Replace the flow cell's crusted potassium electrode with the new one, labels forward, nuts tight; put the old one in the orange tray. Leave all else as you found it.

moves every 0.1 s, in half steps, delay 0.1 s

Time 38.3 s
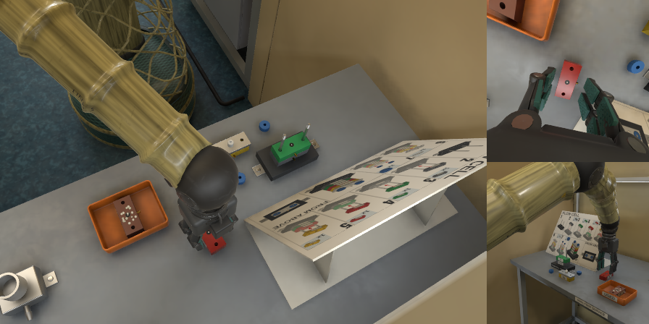C564 R500682302500600500583500556053e412574369

R500524500498500501500
R500510500
hold
hold
R501500502500500500469
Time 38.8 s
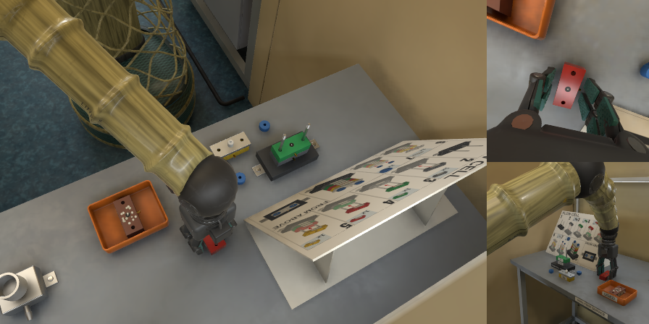C564 R499688302500600500583500556053e413577368

hold
hold
R500498500
hold
hold
hold
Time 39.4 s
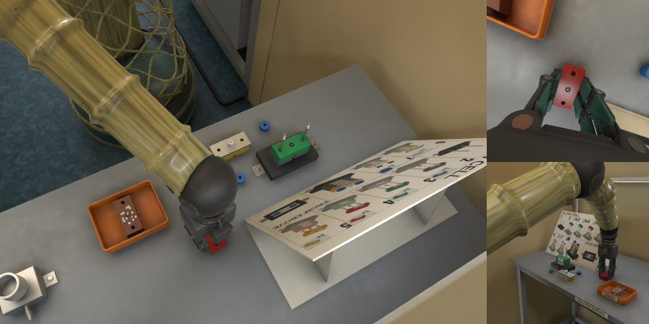C564 R499688302500600500583500556033e413577368

hold
hold
R501498502
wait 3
R500490500
R500480500
R501462502
R501444504500504500500
R503418505500524500500
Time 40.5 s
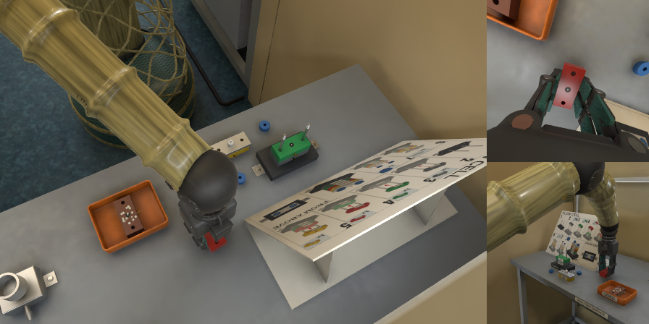C564 R499682302500600500583500555033e412575369

R507400511500548500500
R518398520500560500500
R527410530501562502500
R537428540501562502500
R546442550500562500500
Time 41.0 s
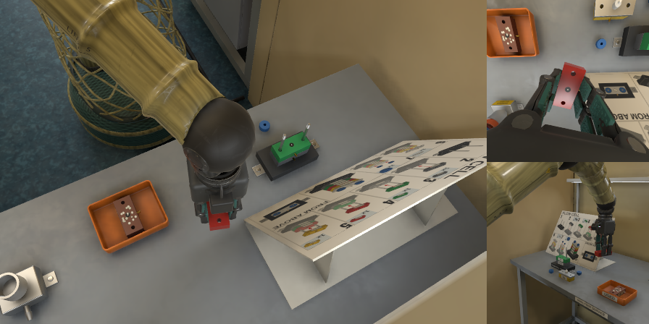C564 R504658307500600500599500511033e415562378

R555454560500560500500
R562466570502560499500
R571480579502560499500
R573494582500558500500
R576502583500558500500e572488568
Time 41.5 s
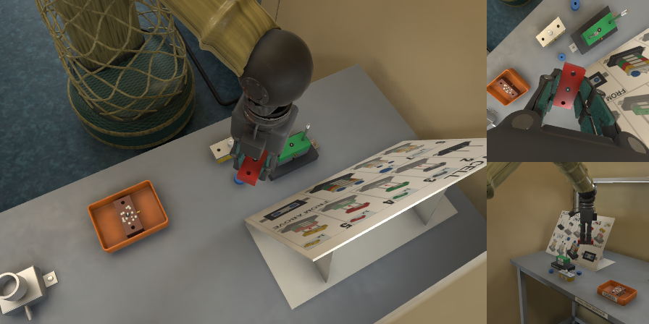C564 R520648325500600500589500455033e428553393

R575504581500558500500
R572510576500558500500
R561520567499554498500
R541524545499540498500
R521522523500526500500
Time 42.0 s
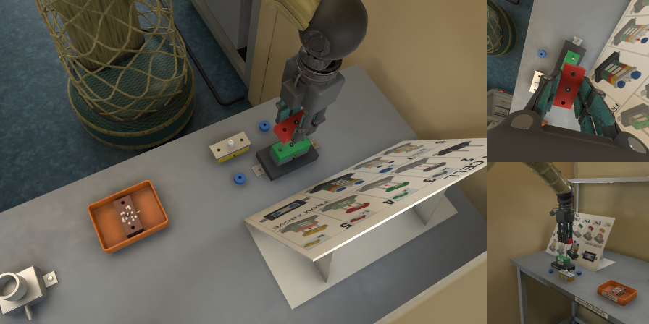C564 R539652345500600500555500417033e446552410

R506512507502514499500
R500504500
hold
hold
R501506502
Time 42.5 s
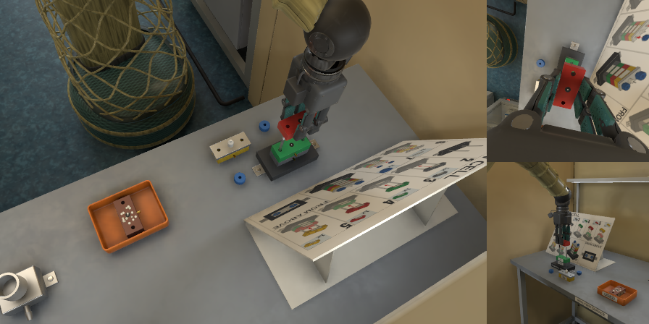C564 R540654347500600500547500412033e449553412

R500514500
R500514500
R500508500
R500506500
R500506500
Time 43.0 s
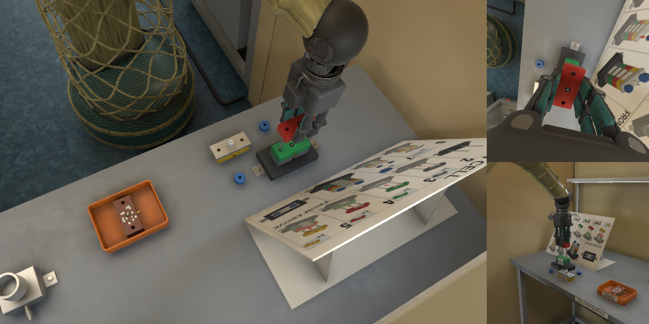C564 R540657347500600500548500412033e449554412

R500506500
hold
hold
R501498502
R501500502
R500506500
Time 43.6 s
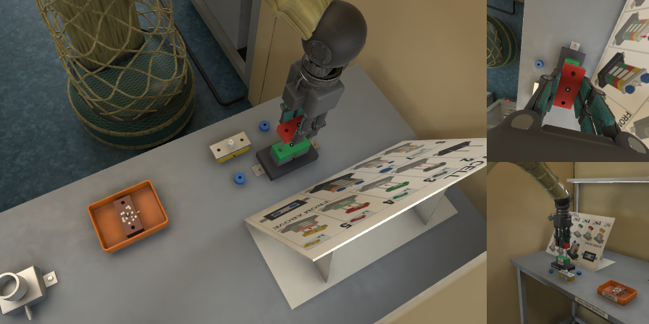C564 R540658347500600500548500412033e449554411

R500516500
R500532500
R500544500
R500560500
R502578499
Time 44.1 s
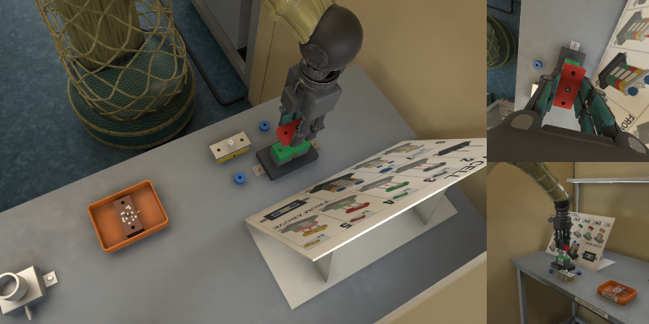C564 R540661347501600499547499412033e450555411

R502568499
R499522502
R501500502
hold
hold
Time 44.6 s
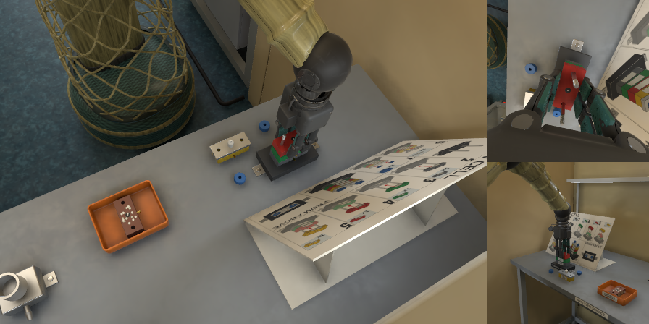C564 R540672347500600500547500412033e452560408

hold
R501500502
hold
hold
hold
R501502502498500501514
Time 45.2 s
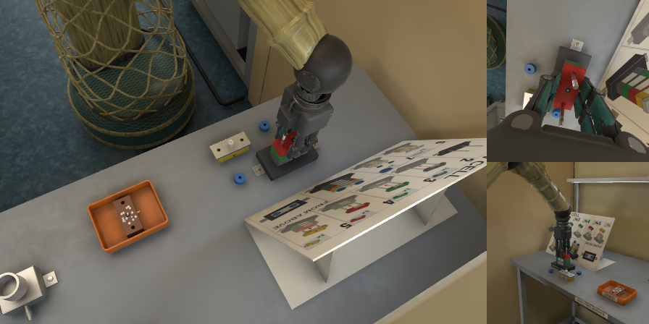C564 R540673347500600500548500412033e453560408

hold
hold
hold
R500492500
R500484500
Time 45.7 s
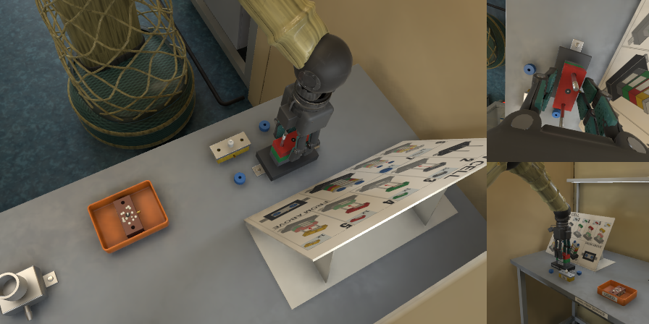C564 R541673347500600500548500412048e453560409

R500466500
R498448501
R498430501
R499420502
R492424502
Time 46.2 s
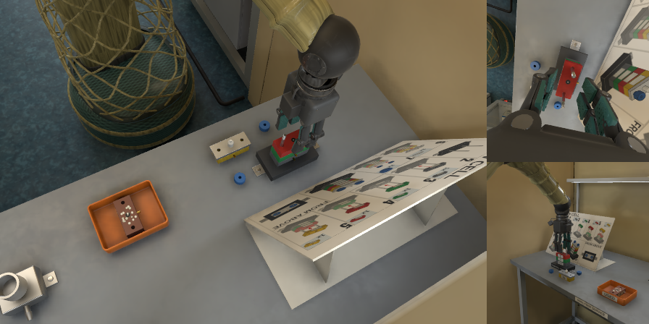C564 R540662347500600499548500412048e450555411

R476442502
R449460503502500499503e463456516
R419478507e446444516
R404494511e437442513
R406514511e439452506
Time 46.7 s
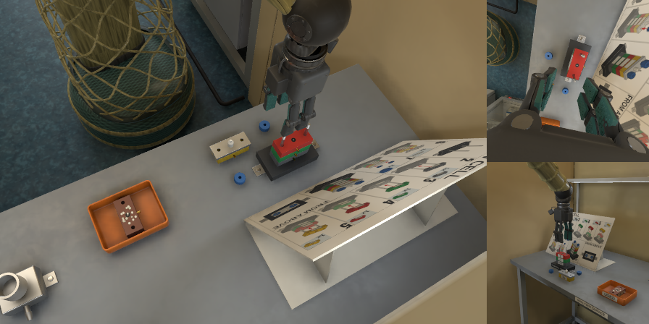C564 R530648348500600500548500412051e441544415

R422544508
R439572506
R459588503501500502503
R476590502
R490574501
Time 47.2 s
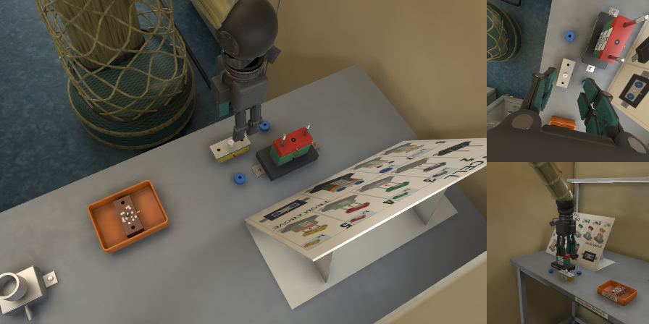C564 R510662350500600500548500412052e431538413

R496550501
R499524502
R499510502
hold
hold
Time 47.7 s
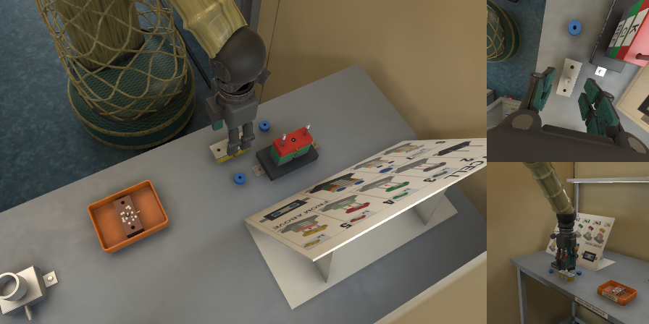C564 R509674350500600500547500412054e434543410

hold
R500504500
R500514500
R502528499
R502538499
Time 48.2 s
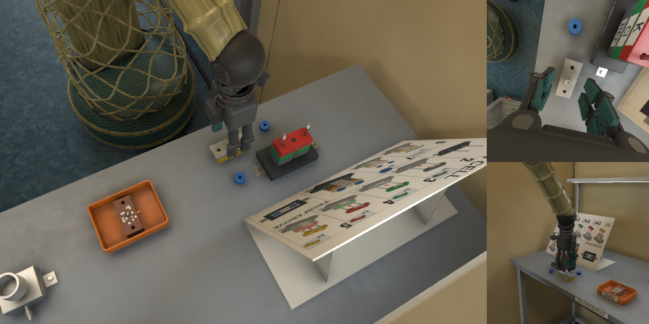C564 R509676350500600500547500412054e434543409

R500544500
R498542501
R500530500
R500520500
hold
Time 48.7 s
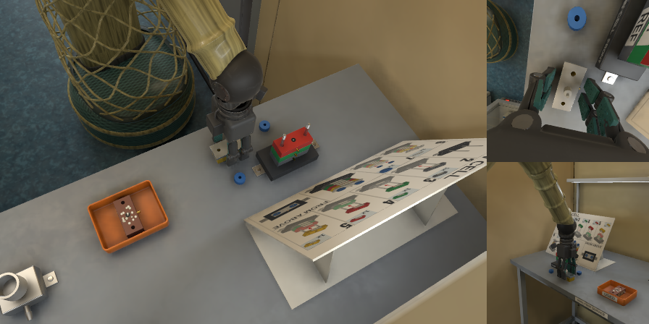C564 R509686350500600500547500412054e438548406

hold
R500498500498500501468
hold
R501500502500500500500
hold
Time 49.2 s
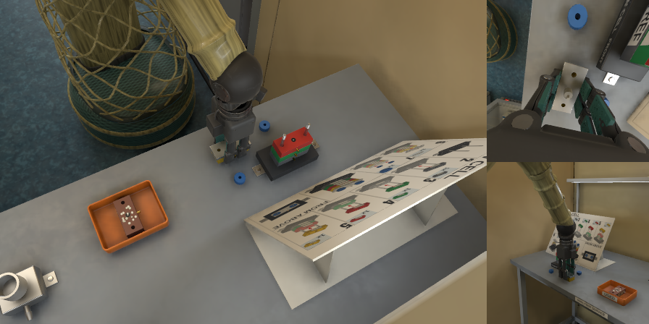C564 R509687350500600499548500412033e439549406

hold
hold
R500492500
R500480500
R500462500
R501446502
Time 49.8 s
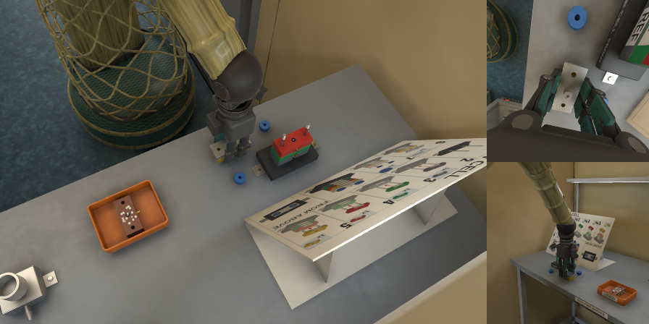C564 R509685350500600500547500412033e438548406

R501430502e481468524
R501416502e479464528
R506404500e476464527
R516396500e480468526
R538404496
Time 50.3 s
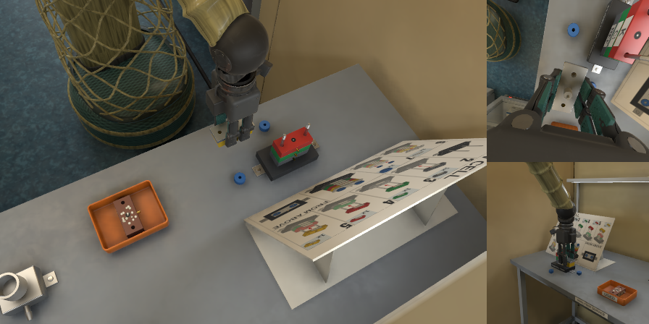C564 R509666350500600500548500412033e432539413

R559422495
R583454492
R599480490
R601506492
R589520493
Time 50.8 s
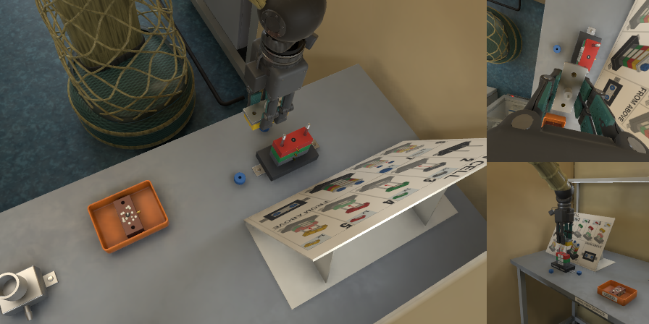C564 R527648348499600500548500412033e439542415

R557528495
R526526497
R506516498
hold
hold
